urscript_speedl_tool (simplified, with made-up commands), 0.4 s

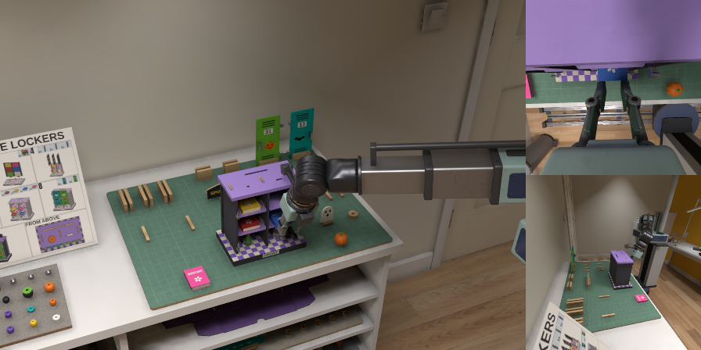R 77 996 1226, -16 91 37, 92 0 39, 24. Base. Camera 1095, 1 57 82, 100 -1 0

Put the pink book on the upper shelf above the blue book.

speedl(in_tool([0.040, -0.001, 0.018, 0.00, 0.00, 0.00]), a=5)
rq_move(192)
set_base([0.000, 0.000, 0.000])
